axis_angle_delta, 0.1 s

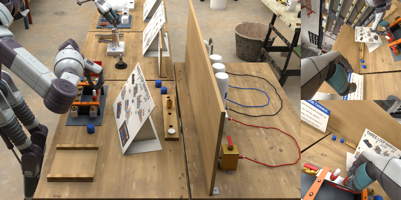R 462 -7 130, 0 0 -100, 99 -15 0, 8, tips 22 42 153, 30 70 155, 5 71 155. L 547 367 340, 45 13 -89, -54 83 -15, 36, tips 21 -30 153, 30 -86 154, 6 -86 154. Base. Camera 731 -1712 1185, 2 83 -56, 100 -2 1

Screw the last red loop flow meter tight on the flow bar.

right position: -0.1 -0.1 0.0; rotation: 0.00 0.00 1.00 1.5; gripper: 0.9; thumb: 0.0 -0.2 0.0; index: 0.0 0.0 0.0; middle: 0.0 0.0 0.0
left position: 0.0 0.0 0.0; gripper: 3.6; thumb: 0.0 0.0 0.0; index: 0.0 -0.1 0.0; middle: 0.0 -0.1 0.0
